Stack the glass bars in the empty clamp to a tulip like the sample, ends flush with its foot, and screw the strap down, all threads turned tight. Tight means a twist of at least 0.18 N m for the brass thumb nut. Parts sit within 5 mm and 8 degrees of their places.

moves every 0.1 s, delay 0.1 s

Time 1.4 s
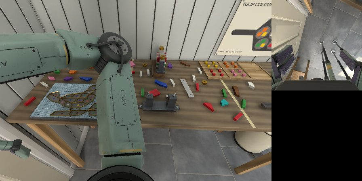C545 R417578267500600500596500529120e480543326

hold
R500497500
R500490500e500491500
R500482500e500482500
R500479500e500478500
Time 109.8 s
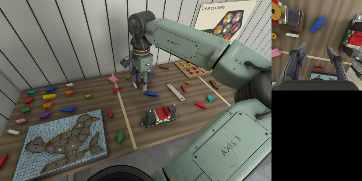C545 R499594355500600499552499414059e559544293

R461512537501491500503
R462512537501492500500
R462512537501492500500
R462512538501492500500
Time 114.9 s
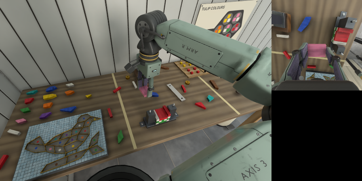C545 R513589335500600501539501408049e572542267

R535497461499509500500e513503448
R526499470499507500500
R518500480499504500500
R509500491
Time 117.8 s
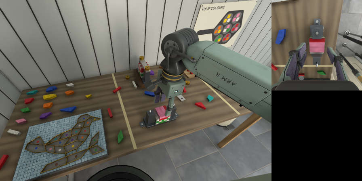C545 R526590322500600500529500404059e577546249

R527489534500505500500
R534503542500506500500
R535509544500506500500
R535514544500506499500
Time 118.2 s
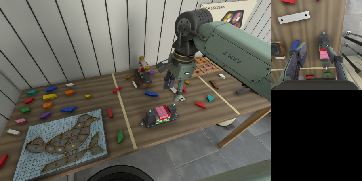C545 R536588335499600500523500403059e576545254

R535519544500506499500
R534522543501506499500
R532523541501506499500
R533523541501506499500
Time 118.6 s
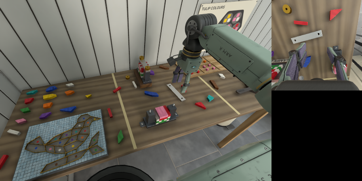C545 R552596355499600499513499401059e574550269

R531522538501506499500
R523517529501504499500
R515511519501502499500
R508506510
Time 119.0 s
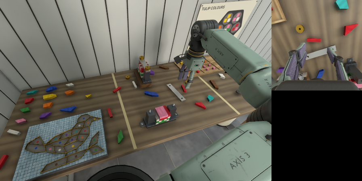C545 R562603367499600499507499400059e572554279

hold
hold
hold
R500505500
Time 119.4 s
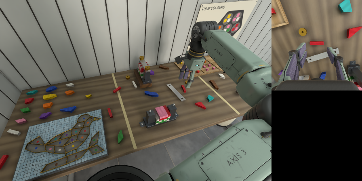C545 R563604368500600500507500400059e572555279

R500511500500501500500
R500520500
R500524500
R500522500
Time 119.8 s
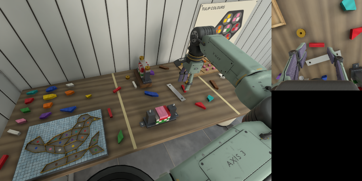C545 R563611368500600500506500400059e573558279

R500514500
R500507500
hold
hold
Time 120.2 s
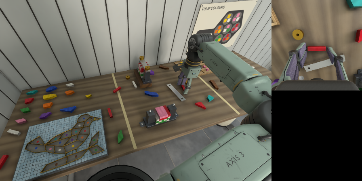C545 R563615368500600500506500400059e573560279

hold
R499500500500500500485
hold
R500500500
hold
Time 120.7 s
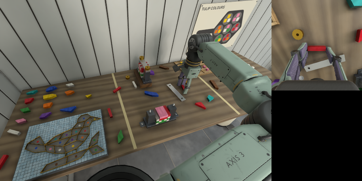C545 R563615368500600500506500400050e573560279

hold
hold
R500500500500500500493
R500500500500500500504
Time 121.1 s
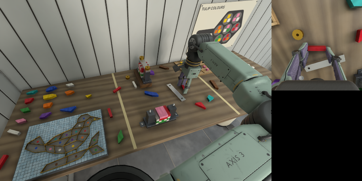C545 R563615368500600500506500400049e573560279

hold
hold
R500496500
R500489500
R498478498
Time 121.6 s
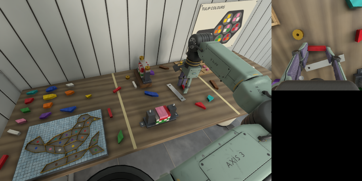C545 R563613368500600500506500400049e573559279

R494466494500499500500
R487462486500498500500
R478469476500497500500
R472477468500496500500
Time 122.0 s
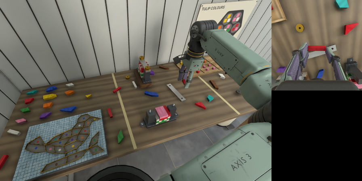C545 R559601364500600500508500400049e572554277

R468479464499495500500
R468481464499495501500
R467481464499495501500
R467485464499495501500
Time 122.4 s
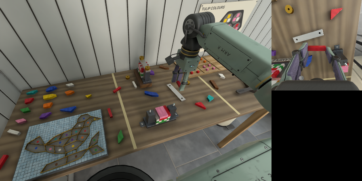C545 R545591348501600501516501401049e575547264

R465489462499495501500e501489479
R466495462499495501500
R465498462499495501500
R465500462499495501500
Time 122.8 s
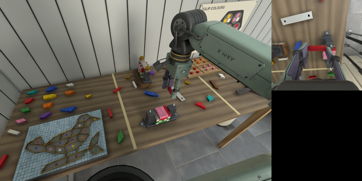C545 R532588334501600501522500403049e575544258

R467500464499495501500
R472500469499496501500
R480500478499497501500
R488500488
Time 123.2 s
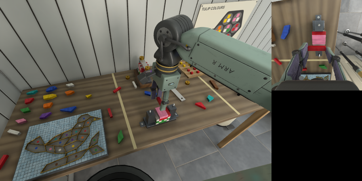C545 R519588320500600500529500404049e575543251

hold
R499501499500500500500
hold
R500500500
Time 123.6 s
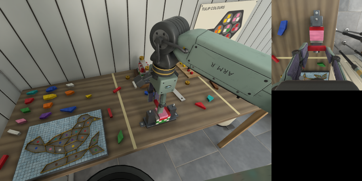C545 R517588318500600500529500404049e575543251

R500504501
R499512501
R499521501
R499528501e504509500
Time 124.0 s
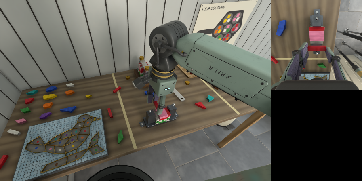C545 R517593319500600500529500404049e576545252

R499527500e503508500
R500520500
R500512499
R501507499
